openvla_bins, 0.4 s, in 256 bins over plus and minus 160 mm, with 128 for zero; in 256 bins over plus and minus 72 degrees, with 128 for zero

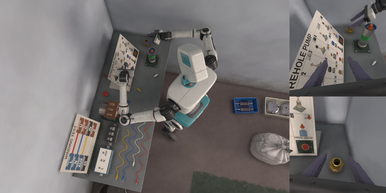R 23 -526 2049, -66 -7 75, 37 -90 24, 75. L -139 -234 1826, 6 -39 92, 100 3 -5, 70. Base. Camera 1912, -4 -28 -96

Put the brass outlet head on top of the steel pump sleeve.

124 129 143 128 128 128 150 128 128 128 128 128 128 139 128 128 128
